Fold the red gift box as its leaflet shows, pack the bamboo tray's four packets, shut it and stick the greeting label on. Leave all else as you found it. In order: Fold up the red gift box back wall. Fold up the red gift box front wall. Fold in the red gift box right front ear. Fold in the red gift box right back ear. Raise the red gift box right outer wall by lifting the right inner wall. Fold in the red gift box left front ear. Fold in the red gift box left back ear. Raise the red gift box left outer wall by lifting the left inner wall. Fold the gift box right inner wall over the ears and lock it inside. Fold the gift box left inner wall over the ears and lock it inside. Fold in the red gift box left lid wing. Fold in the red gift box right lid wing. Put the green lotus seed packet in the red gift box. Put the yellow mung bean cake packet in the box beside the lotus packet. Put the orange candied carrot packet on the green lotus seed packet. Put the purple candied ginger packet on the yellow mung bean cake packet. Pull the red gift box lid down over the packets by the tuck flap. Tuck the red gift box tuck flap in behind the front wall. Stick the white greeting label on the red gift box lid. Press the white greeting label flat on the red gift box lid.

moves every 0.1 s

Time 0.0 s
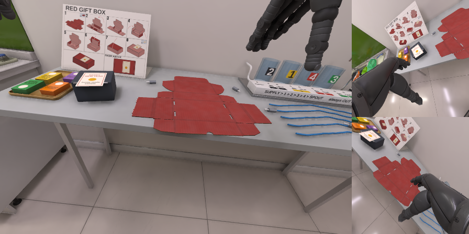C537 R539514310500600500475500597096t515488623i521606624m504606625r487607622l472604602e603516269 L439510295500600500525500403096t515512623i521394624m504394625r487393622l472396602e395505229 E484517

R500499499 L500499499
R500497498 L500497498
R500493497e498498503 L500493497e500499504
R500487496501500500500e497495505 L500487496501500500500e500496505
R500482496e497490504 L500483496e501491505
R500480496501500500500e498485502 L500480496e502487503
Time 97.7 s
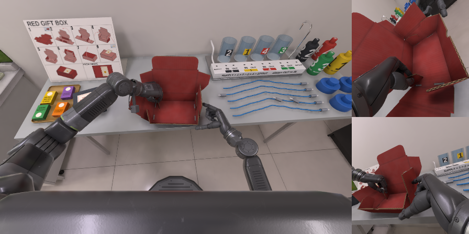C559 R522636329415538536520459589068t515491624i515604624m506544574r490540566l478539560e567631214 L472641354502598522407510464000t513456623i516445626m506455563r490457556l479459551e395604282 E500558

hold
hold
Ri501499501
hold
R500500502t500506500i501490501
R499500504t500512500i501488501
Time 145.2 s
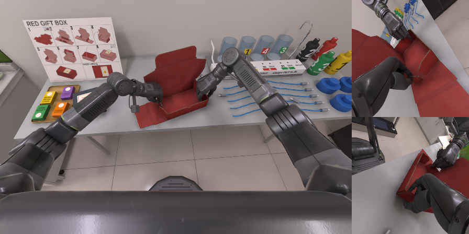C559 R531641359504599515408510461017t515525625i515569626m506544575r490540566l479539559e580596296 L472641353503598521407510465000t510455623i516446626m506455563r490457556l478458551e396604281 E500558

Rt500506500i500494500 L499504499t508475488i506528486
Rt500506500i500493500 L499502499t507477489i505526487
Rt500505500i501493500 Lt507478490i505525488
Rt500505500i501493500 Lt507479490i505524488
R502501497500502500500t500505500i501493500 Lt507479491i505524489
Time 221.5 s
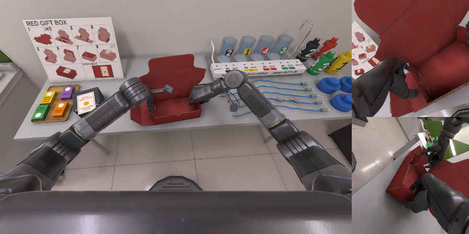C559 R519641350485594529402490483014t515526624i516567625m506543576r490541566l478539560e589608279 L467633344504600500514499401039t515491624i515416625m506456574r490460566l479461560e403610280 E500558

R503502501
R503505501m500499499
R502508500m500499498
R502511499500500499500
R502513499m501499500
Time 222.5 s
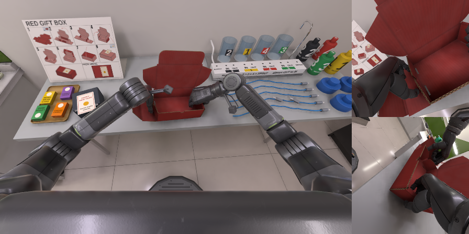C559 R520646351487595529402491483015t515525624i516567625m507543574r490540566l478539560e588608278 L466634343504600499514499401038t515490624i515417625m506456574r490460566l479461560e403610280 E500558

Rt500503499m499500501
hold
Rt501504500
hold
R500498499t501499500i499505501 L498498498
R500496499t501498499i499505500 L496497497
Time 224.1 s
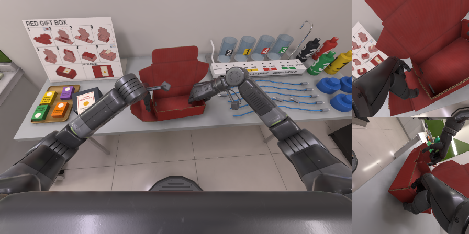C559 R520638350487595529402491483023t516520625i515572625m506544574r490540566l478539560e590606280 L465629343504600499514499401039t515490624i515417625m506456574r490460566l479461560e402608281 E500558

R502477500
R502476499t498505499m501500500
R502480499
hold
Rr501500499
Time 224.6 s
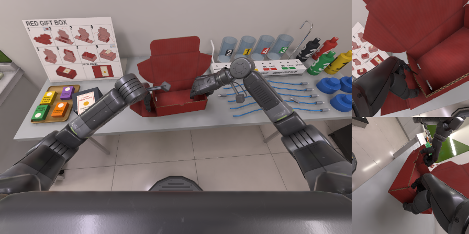C559 R521629350487595529402492483024t515519625i515572625m507544574r489540567l478539560e591603282 L465629343504600499514499401039t515490624i515417625m506456574r490460566l479461560e402608281 E500558

Rt499507499
hold
Lt500499500
Rt500508498m499499500
R500498499
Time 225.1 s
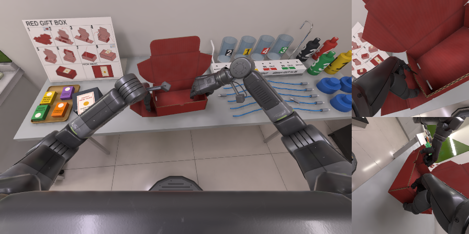C559 R521629350487595529402492483024t515519625i515572625m507544574r490540566l478539560e591603282 L465629343504600499514499401038t515490624i515417625m506456574r490460566l479461560e402608281 E500558

hold
Rt500509498
R499498499
Rt500510499
hold
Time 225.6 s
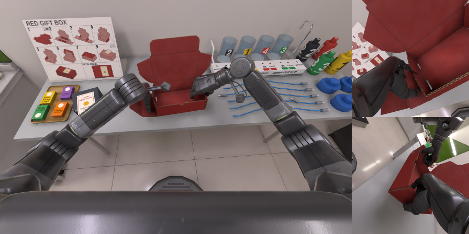C559 R521629350487595529402492483024t515519624i515572625m506544574r490540566l478539560e591603282 L465629343504600499514498401038t515490624i515417625m506456574r490460566l479461560e402608281 E500558

Rt500511499 Lt500501500
R500499499
R500504500501500501500m500498501
R499510501502500501500t500511498r499500499
R498517502503500501500t500511498
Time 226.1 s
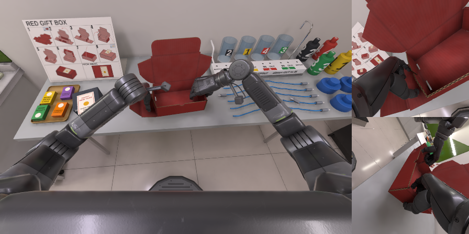C559 R520632351487594531402492483022t515521625i515572625m506543574r490540566l478539560e591604281 L465629343504600499514498401039t515490624i515417625m506456574r490460566l479461560e402608281 E500558

R498521502504500502500
R499524502504500502500 Lt500499500
R499524502
R499520501502499501500r501500500
R499515500t499503499
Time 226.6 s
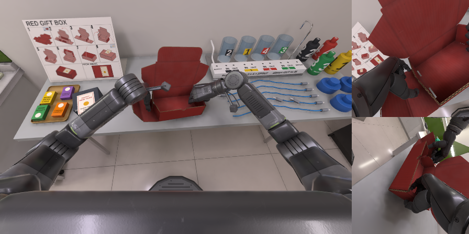C559 R520643353485593535402491482016t516527624i515572625m506542575r490540566l478539560e589608278 L465629343504600499514499401038t515490624i515417625m506456574r490460566l479461560e402608281 E500558

R499510500t499502499m500500499
R500506499t499500499r500500501
R500504499m500501499
R500503499t500499500
R500503499t501499501r500499501
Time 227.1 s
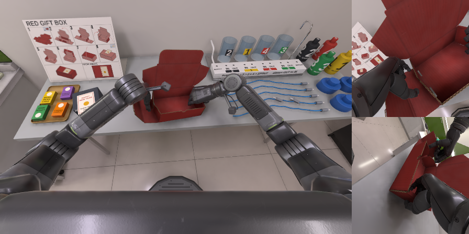C559 R520646353485592535402491482017t514525623i515572625m506543574r490541566l478539560e588609278 L465629343504600499514499401038t515490624i515417625m506456574r490460566l479461560e402608281 E500558

Rt501498501
Rt501498501
Rt501498500
hold
Rt500498500
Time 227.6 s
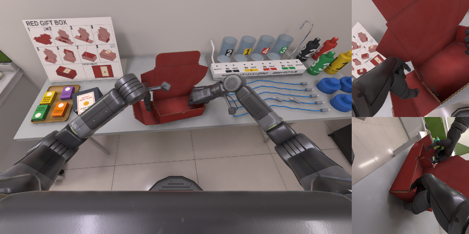C559 R520646353485592535402491482021t515522624i515572625m506543574r490540566l478539560e588609278 L465629343504600499514499401038t515490624i515417625m506456574r490460566l479461560e402608281 E500558

hold
R501499499
hold
Rr500500499
hold
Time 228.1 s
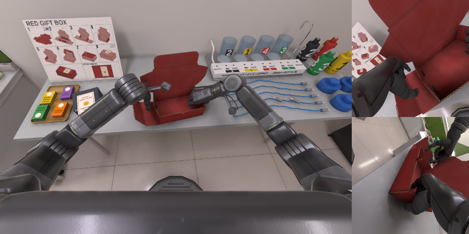C559 R520646353485592535402491482023t515520624i515572625m506543574r490540566l478539560e588609277 L465629343504600499514499401038t515490624i515417625m506456574r490460566l479461560e402608281 E500558

Rt501502500
hold
hold
Rt501495500i500507500
Rt501488500i500512500
Rt501485500i500513500
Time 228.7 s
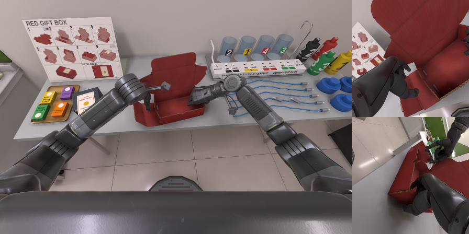C559 R520646353485592535402491482034t516513624i515581625m506543574r490540566l478539560e588609277 L465629343504600499514499401038t515490624i515417625m506456574r490460566l479461560e402608281 E500558

Rt501488500
Rt500496500
R500499499t499501500
hold
R499499499
hold
R498498499
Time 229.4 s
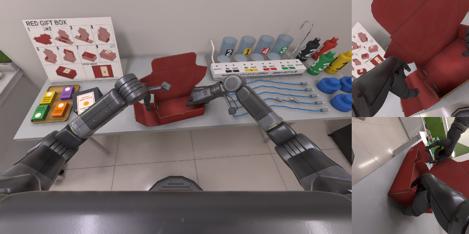C559 R520646353485592535402491482043t515507624i515586625m506543574r490540566l478539560e588609277 L465629343504600499514499401038t515490624i515417625m506456574r490460566l479461560e402608281 E500558

R497497499
R497495498
R498491498
R499486499
R500479500
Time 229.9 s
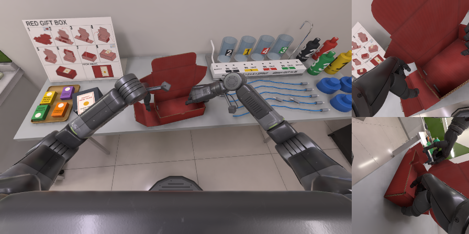C559 R519643352485592535402491482043t515507624i515586625m506543574r490540566l478539560e589609278 L465629343504600499514499401038t515490624i515417625m506456574r490460566l479461560e402608281 E500558

R501473500
R503469500
R504468500
R504474500
R503486499
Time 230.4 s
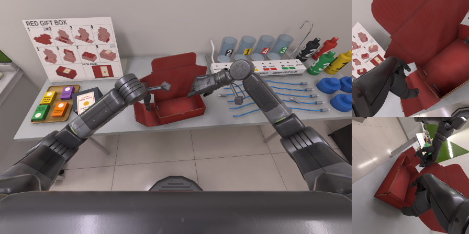C559 R520630353485592535402491482043t515507624i515586625m506543574r490540566l478539560e591604281 L465629343504600499514499401038t515490624i515417625m506456574r490460566l479461560e402608281 E500558

R501496499
hold
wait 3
Rt511508501i501510499m500500506r500500502
Rt541528495i503528494m499510531r500500516l500499506
Rt555553480i507544483m497553551r496526548l496508530
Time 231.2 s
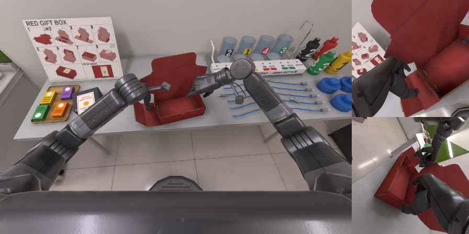C559 R520629353485592535402491482041t528515625i516597624m506543583r490539570l478539561e591604281 L465629343504600499514499401038t515490624i515417625m506456574r490460566l479461560e402608281 E500558

Rt543570462i508540479m498597530r493577547l487542544
Rt503575451i509530478m499599497r492598519l479573526
Rt486551465i506516485m500563477r496578489l483571501
Rt485525482i503505496m501514491l493537490
Rt495501501i497493507m500493505r500510492l499512492
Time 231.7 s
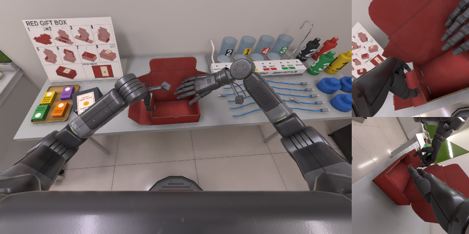C559 R520629353485592535402491482029t560603574i527642598m504650606r482638604l459613594e591604281 L465629343504600499514499401038t515490624i515417625m506456574r490460566l479461560e402608281 E500558

Rt498485511i491462526m499453520r501481512l501496503
Rt489470515i490430528m500412500r504434515l506467510
Rt477459509i494422517m502411468r507405483l516431493
Rt467458497i499440502m503441453r506424450l517432466
Rt474468493r504464450l507459460
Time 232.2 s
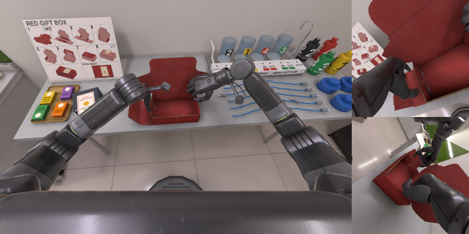C559 R520629353485592535402491482000t538564588i516560627m505548590r489546593l472549590e591604281 L465629343504600499514499401038t515490624i515417625m506456574r490460566l479461560e402608281 E500558

Rt486483494i501490498l504489471
Rt495493498i500497499m500499494r500500493l504500490
R500499500499500500500t497497498i501495499m500500496l502500495
R504499503493497502500i500498500
R509499506486494505500i500499500
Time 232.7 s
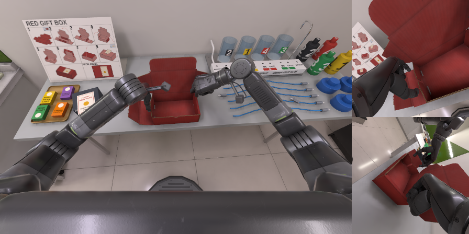C559 R521630353484593532402489481000t522545581i517547624m506544575r490540566l478538560e590604282 L465629343504600499514499401038t515490624i515417625m506456574r490460566l479461560e402608281 E500558

R512499509481492507500
R511499509481492507500
R507498505488494504500
hold
hold
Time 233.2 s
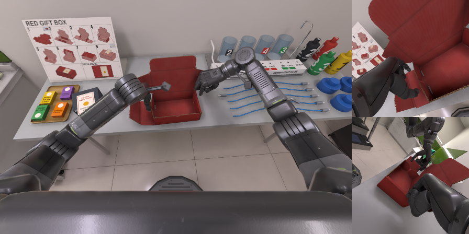C559 R525630355473596508406476475000t521544581i517548625m506544575r490540566l478538560e585599290 L465629342504600499514499401038t515490624i515417625m506456574r490460566l479461560e402608280 E500558

hold
hold
R497500493500504500500
R495500486500508500500
R493500481500511500500
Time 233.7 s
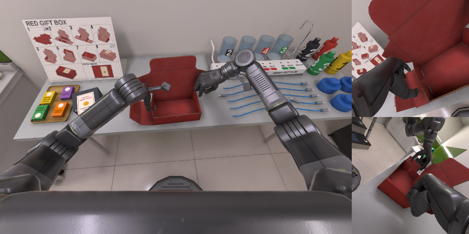C559 R524630353474596509405476479000t521544581i517548625m506544575r490540566l478538560e587601287 L465629342504600499514498401038t515490624i515417625m506456574r490460566l479461560e402608280 E500558

R494500481500510500500
R495500487500507500500
hold
hold
hold
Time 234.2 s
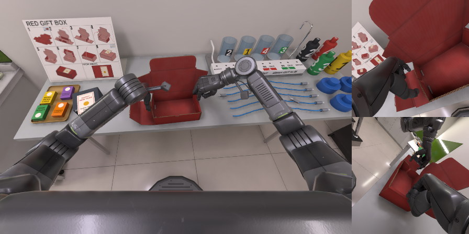C559 R522630349475596511403476489000t521544581i517548625m506544575r490540566l478538560e590604282 L465629343504600499514499401038t515490624i515417625m506456574r490460566l479461560e402608281 E500558

hold
hold
hold
R500498498
hold
hold
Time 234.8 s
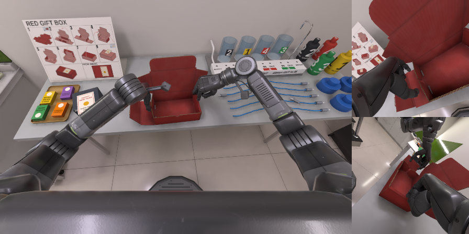C559 R522630348475596511404476489000t521544581i517548625m506544575r490540566l478538560e590604282 L465629343504600499514499401038t515490624i515417625m506456574r490460566l479461560e402608281 E500558

hold
R498501499
R497503499
R496506499
R497506499
R498506499
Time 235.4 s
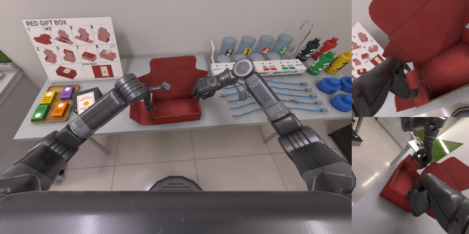C559 R521632348475596511404476489000t521544581i517548624m506544575r490540566l478538560e589605282 L465629343504600499514499401038t515490624i515417625m506456574r490460566l479461560e402608281 E500558

R499506499
R499508498
R499509498
R500509499
hold
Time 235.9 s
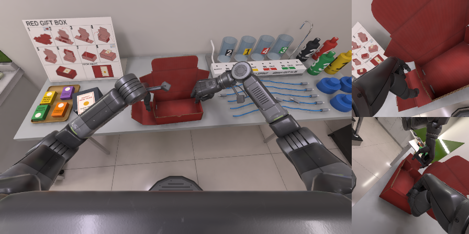C559 R520635348475596511404476489000t521544581i517548625m506544575r490540566l478538560e589606281 L465629343504600499514499401038t515490624i515417625m506456574r490460566l479461560e402608281 E500558

hold
hold
R498494498
R497490498
R498485499
